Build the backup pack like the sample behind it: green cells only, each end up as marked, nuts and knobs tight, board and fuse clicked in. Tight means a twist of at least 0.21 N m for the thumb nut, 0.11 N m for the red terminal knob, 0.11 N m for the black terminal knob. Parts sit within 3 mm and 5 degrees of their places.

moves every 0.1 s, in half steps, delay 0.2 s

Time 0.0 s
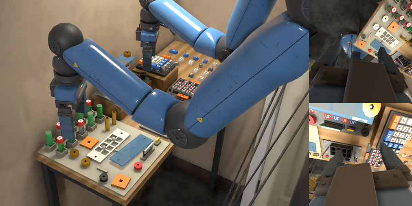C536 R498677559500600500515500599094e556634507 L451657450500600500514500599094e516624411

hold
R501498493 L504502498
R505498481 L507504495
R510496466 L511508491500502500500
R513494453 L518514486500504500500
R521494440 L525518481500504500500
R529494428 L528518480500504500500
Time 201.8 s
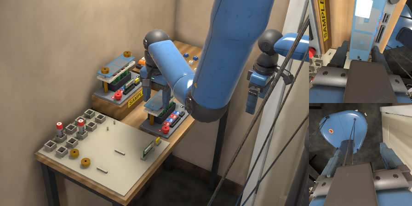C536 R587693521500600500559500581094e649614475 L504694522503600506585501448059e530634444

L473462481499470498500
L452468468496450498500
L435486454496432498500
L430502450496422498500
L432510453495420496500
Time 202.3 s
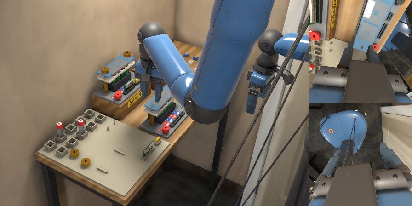C536 R587693521500600500559500581094e649614475 L498686518503600506595499468036e529634442

L436510456496418498500
L440510458495418499500
L442510459495420499500
L442510462497420499500
L442510459497420499500
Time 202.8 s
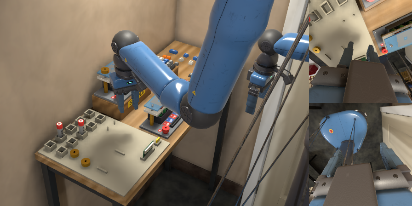C536 R587693521500600500559500581094e649614475 L479688505502600504590496543036e526634439

L441510457496418500500
L439512457496418500500
L436512456498420501500
L429514453498422501500
L425518449496424500500
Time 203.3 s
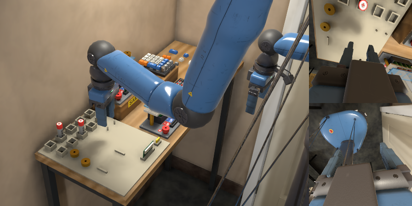C536 R587693521500600500559500581094e649614475 L461691493501600502526498597036e520633439

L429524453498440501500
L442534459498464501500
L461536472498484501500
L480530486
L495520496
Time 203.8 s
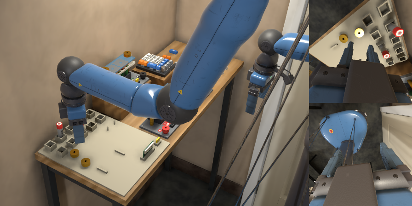C536 R587693521500600500559500581094e649614475 L444698481501600500474500597036e512631439

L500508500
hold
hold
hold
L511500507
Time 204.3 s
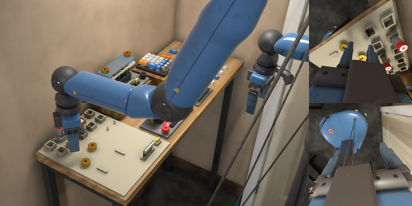C536 R587693521500600500559500581094e649614475 L441702479500600500472500596036e509630440

L525500516500502500500
L543500526500504500500
L553500532500506500500
L546500529501506502500
L531500519
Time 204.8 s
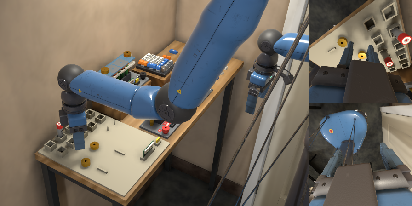C536 R587693521500600500559500581094e649614475 L447703482500600500474500596036e513631439

L515500510
hold
hold
hold
hold
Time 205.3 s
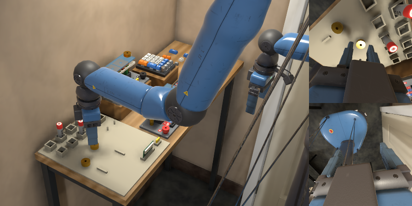C536 R587693521500600500559500581094e649614475 L454703487499600500476500597036e517633439

hold
L503504501
L505512504500502500500
L507520505
L506524503
L504524502
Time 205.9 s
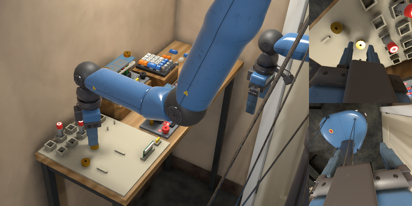C536 R587693521500600500559500581094e649614475 L455704488499600500477500597036e517633439

L503524501
L500520500
L500514500
L500508500
hold
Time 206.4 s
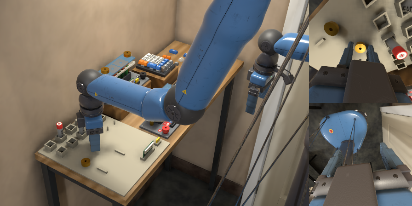C536 R587693521500600500559500581094e649614475 L456710488499600500477500597036e517632440

hold
L500498500500500500486
hold
hold
hold
hold
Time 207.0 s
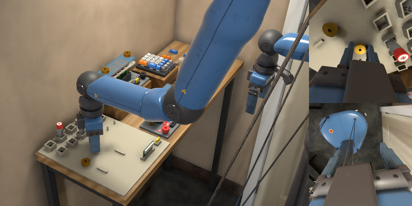C536 R587693521500600500559500581094e649614475 L456711488499600500477500597025e516632440

hold
L500488500
L505474501500496500500
L524462514499486498500
L544456528499474498500
L555456536500464500500
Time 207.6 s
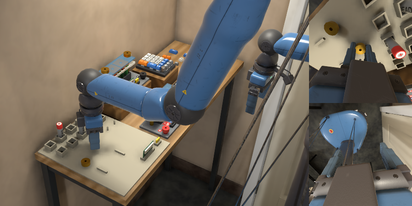C536 R587693521500600500559500581094e649614475 L456709488499600500476500597025e517632440

L557462536500460500500
L554466534500458500500
L551468533502456499500
L550470531502456499500
L547470531500458500500
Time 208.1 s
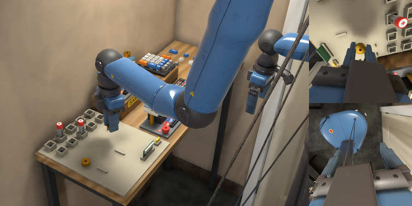C536 R587693521500600500559500581094e649614475 L471697498499600500442500581025e525634438

L548470532500458500500
L551468533500456500500
L556466533500456500500
L557464536500458500500
L559466540500466500500
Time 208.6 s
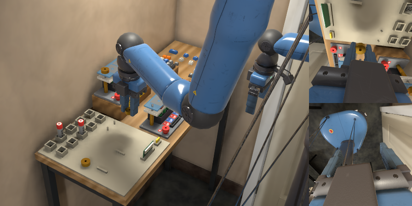C536 R587693521500600500559500581094e649614475 L485688507499600500414499551025e528634440

L558470538502474499500
L544484528501484497500
L526496517
L511500507
hold
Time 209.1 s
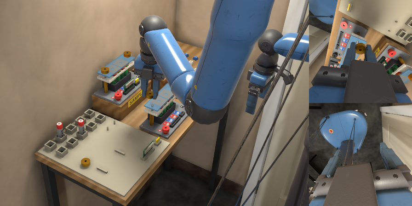C536 R587693521500600500559500581094e649614475 L499681516499600500404499528025e529634443

hold
hold
hold
L502508499
L500516500501500502500
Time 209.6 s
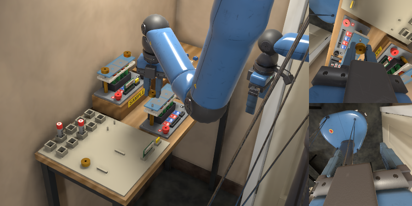C536 R587693521500600500559500581094e649614475 L500681517500600500404500528025e530634443

L500526500503500501500
L500530500
L500526500
L500518500
L502514499
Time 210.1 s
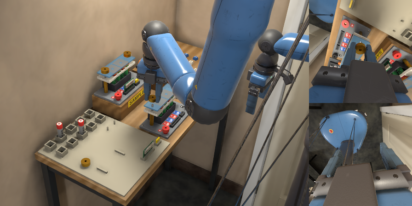C536 R587693521500600500559500581094e649614475 L500687517500600501404499528025e530634442

L500508500
L500504500
hold
hold
L500502500500546500500
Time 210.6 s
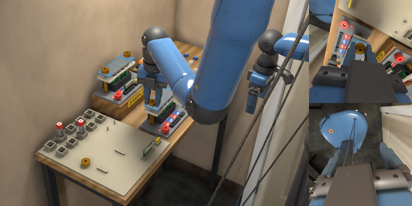C536 R587693521500600500559500581094e649614475 L500690517499600501404499528025e530634442

L500502500501594502500
L500502500501608502500
L500502500499610503500
L500502500499610503500
L500502500498610501500
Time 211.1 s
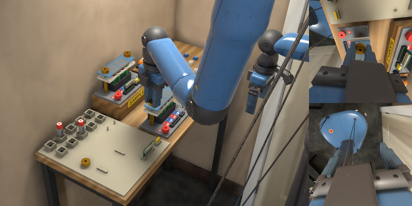C536 R587693521500600500559500581094e649614475 L501690517500600501441499581025e530634442

L500502500498610501500
L500502500498610501500
L500502500498610501500
L500502500499610503500
L500502500499610503500
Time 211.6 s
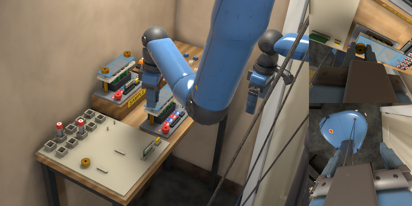C536 R587693521500600500559500581094e649614475 L501690517500600501549499587025e530634442

L500502500498610501500
L500502500498610501500
L500502500499610503500
L500502500499610503500
L500502500499610503500
